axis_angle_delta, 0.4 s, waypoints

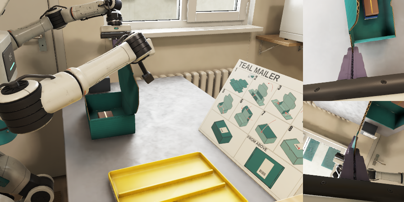R 530 -114 270, 12 93 -36, -96 3 -27, 2. L 546 115 192, -1 -31 -95, -100 2 0, 2. Base. Camera 317 -999 500, 30 87 -39, 95 -32 0

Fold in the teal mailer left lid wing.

right position: -1.4 0.0 -1.1; rotation: -0.03 -1.00 0.00 24.8; gripper: 0.0
left position: 0.0 -0.1 0.0; rotation: 0.83 0.54 -0.15 1.0; gripper: 0.0
base: 0.0 0.0 0.0
